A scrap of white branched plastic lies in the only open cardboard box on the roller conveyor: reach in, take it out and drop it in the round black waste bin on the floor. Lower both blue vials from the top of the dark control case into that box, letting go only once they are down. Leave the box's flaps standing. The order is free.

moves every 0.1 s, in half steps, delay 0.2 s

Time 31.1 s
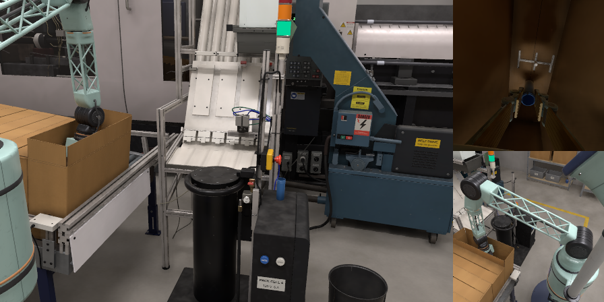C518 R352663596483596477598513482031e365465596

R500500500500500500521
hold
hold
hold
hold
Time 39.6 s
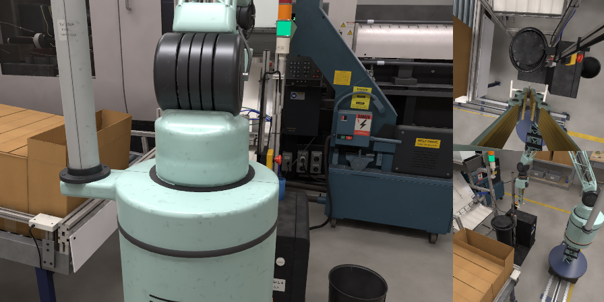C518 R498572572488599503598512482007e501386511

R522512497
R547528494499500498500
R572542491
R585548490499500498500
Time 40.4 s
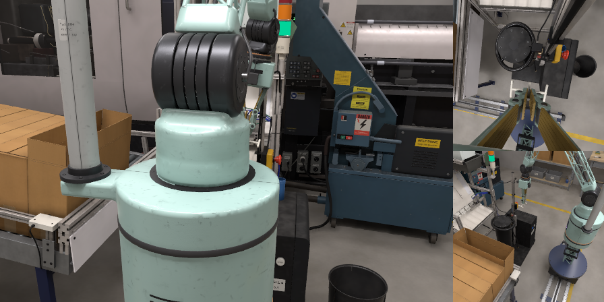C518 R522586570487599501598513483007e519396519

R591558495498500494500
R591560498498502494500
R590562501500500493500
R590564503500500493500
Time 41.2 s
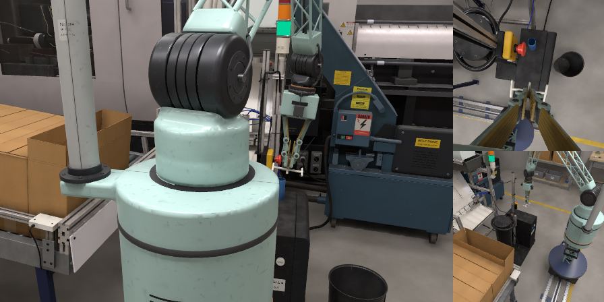C518 R561612570490599498598510482007e549419531

R584572515501500494500
R579572516501500494500
R579574518
R577576520501500494500
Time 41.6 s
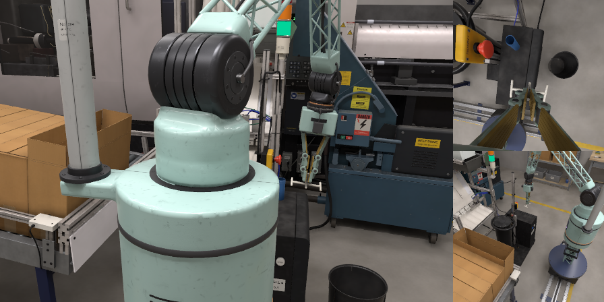C518 R579628573491600497598509482007e563435536

R574580519503500493500
R571582521
R568582521504500492500
R566584522
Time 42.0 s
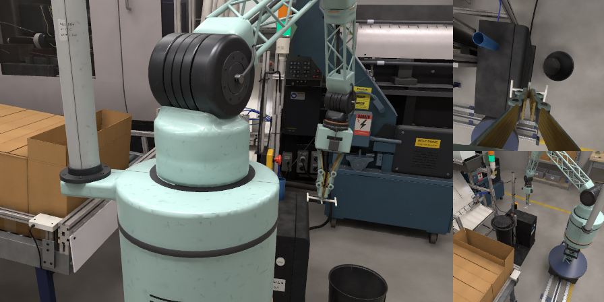C518 R595645577491600496598508482007e575453539

R563586524504500492500
R562588525504502492500
R558588523504502492500
R558588523506500491500
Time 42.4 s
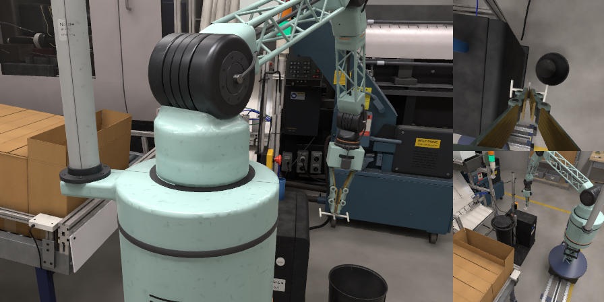C518 R609663581493600496598506482007e584473542

R559590525
R560592524504500492500
R560590524
R558590523507500493500
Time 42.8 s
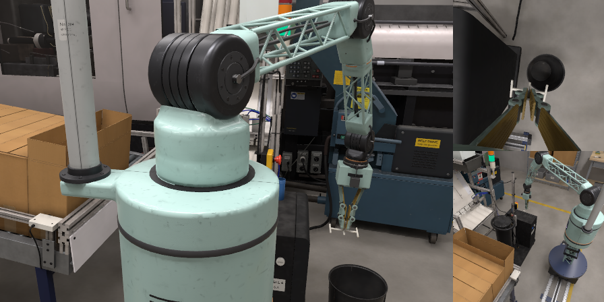C518 R622683586495600497598504482007e590495543

R558590523507500493500
R556592524506500491500
R550596523
R543600519506500491500
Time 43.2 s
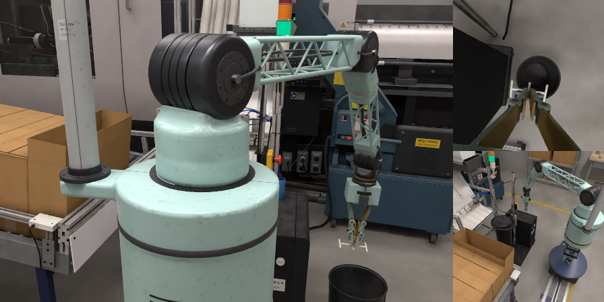C518 R635702591496600498598503482007e595520542

R532602514
R520598511
R510580508
R505556507
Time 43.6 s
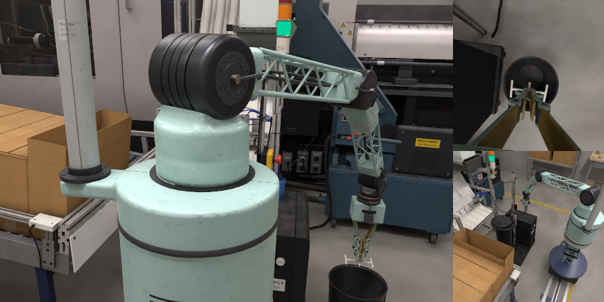C518 R642723593498600498598502482007e595547538

R501526504
R499510503
hold
R499498503
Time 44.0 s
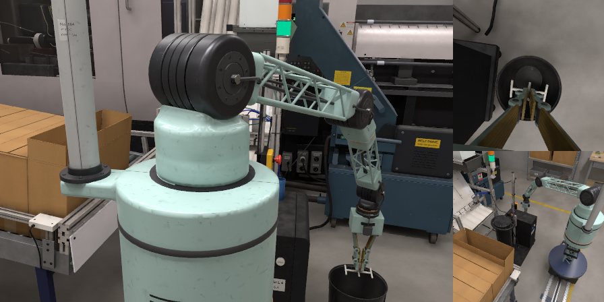C518 R642731594500600500598500482007e594554537

hold
hold
hold
R499500503
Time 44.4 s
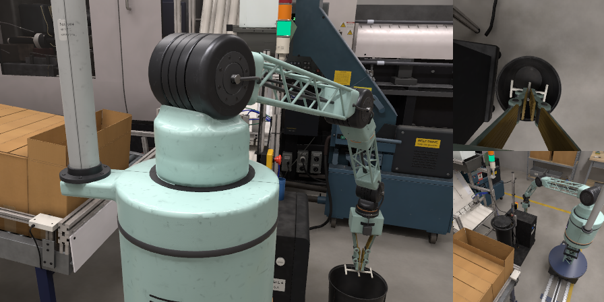C518 R642731594500600500598500482007e594554538

hold
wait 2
R500500500500500500540
R500500500500500500540
R500500500500500500540
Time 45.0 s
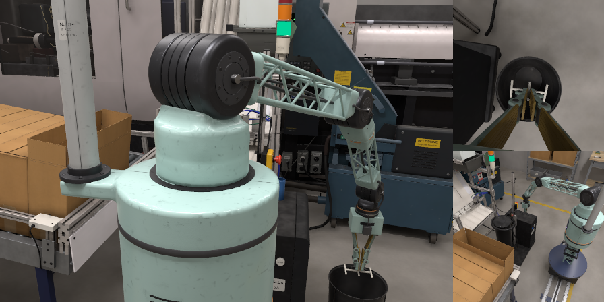C518 R642731594500600500598500482007e593555538

R500500500500500500536
hold
hold
hold
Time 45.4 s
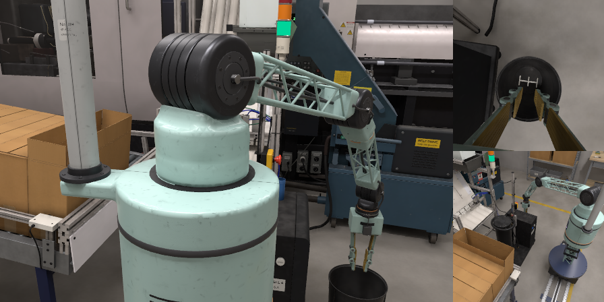C518 R642731594500600500598500482050e593555538

hold
R494486502498504501500
R482464505498512504500
R470438509495520506500
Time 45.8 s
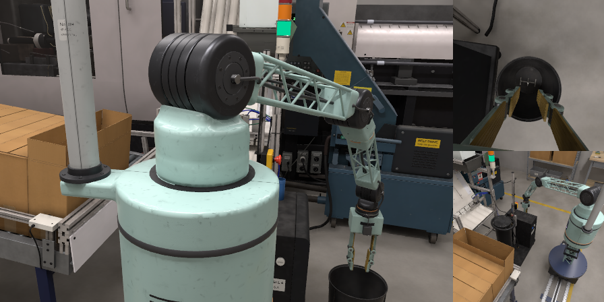C518 R642731594500600500598500482051e593554538

R459418511491528508500
R454406515491532511500
R451400514489532512500
R450402515487534514516
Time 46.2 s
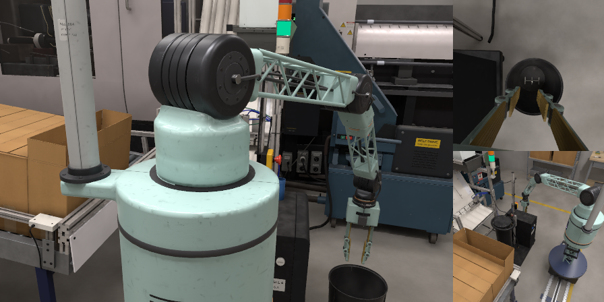C518 R635716596497600498594502465051e592536543

R448402517487534514500
R448402517489534515500
R447402518489534515500
R447404518489532515500
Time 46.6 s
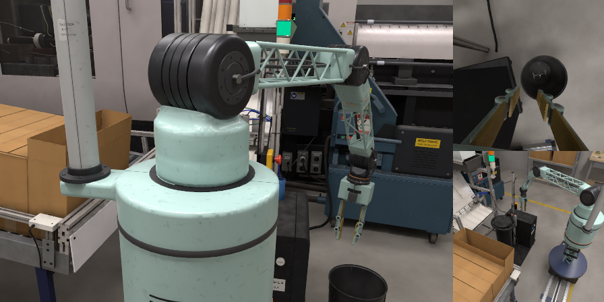C518 R624695600489599494582506443057e588517547

R445406519487532514500
R443404520489534515500
R443404520489532515500
R442408518489530515500
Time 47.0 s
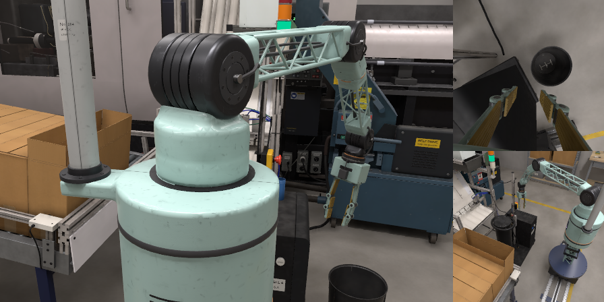C518 R613675604480598491565507424067e584500549

R439410521490530514500
R437410522492530513500
R437408522492528513500
R437410522491526511500
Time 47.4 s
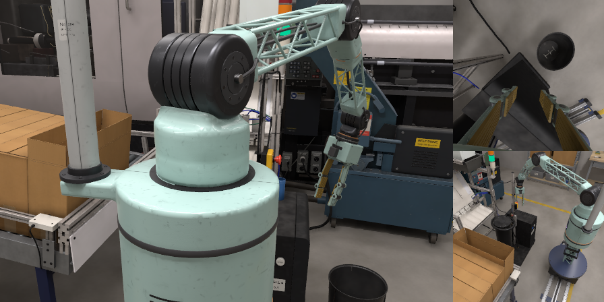C518 R600655608471595492545506411067e579485549

R436412523491526511500
R436414523492526513500
R436420520492528513500
R435446518494526512500
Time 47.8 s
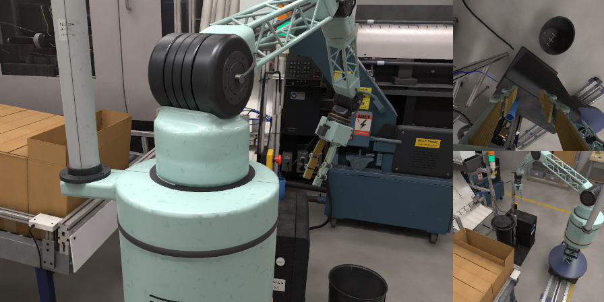C518 R586636613465593494525503403067e572469549

R428482516495518511500
R436516510497510507500
R456534504
R476530500
